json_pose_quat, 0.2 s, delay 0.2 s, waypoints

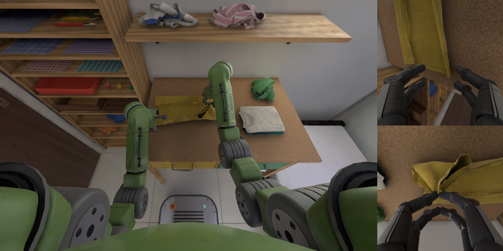R 633 -122 946, 33 0 -94, -2 100 0, 0, tips 18 -9 144, 18 5 143, -18 5 142, -18 -5 143. L 533 189 895, 50 0 -87, -87 -2 -50, 58, tips 18 37 147, 18 -37 147, -18 -37 147, -18 37 147. Base. Head 0 57. Camera 102 0 1515, 54 0 -84, 0 -100 0
{"right": {"position": [0.633, -0.122, 0.946], "rotation": [0.166, -0.008, 0.986, -0.001], "gripper": 0.000, "thumb": [0.018, -0.009, 0.144], "index": [0.018, 0.005, 0.143], "middle": [-0.018, 0.005, 0.142], "ring": [-0.018, -0.005, 0.143]}, "left": {"position": [0.533, 0.189, 0.895], "rotation": [0.182, -0.690, 0.676, -0.183], "gripper": 0.058, "thumb": [0.018, 0.037, 0.147], "index": [0.018, -0.037, 0.147], "middle": [-0.018, -0.037, 0.147], "ring": [-0.018, 0.037, 0.147]}, "base": [0.000, 0.000, 0.000], "head": [-0.001, 1.000]}

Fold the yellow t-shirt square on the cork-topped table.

{"right": {"position": [0.634, -0.122, 0.945], "rotation": [0.168, -0.001, 0.986, -0.001], "thumb": [0.018, 0.010, 0.134], "index": [0.018, -0.021, 0.127], "middle": [-0.018, -0.021, 0.126], "ring": [-0.018, 0.021, 0.126]}, "left": {"position": [0.551, 0.183, 0.874], "rotation": [0.111, -0.730, 0.665, -0.108], "gripper": 0.052, "thumb": [0.018, 0.035, 0.147], "index": [0.018, -0.035, 0.147], "middle": [-0.018, -0.035, 0.147], "ring": [-0.018, 0.035, 0.147]}, "head": [-0.001, 0.992]}
